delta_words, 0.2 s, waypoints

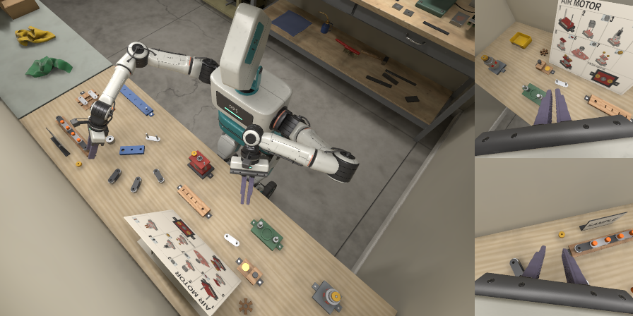R -626 1047 592, -47 85 -24, -40 4 91, 42. L 60 928 330, -6 82 -57, -99 0 10, 9. Base. Camera 1151, 3 88 48, 100 -3 0

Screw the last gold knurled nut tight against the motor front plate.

R left 72 down 26 near 7 ccw 5 tipleft 4 L right 0 ccw 1 open 1 B500500500
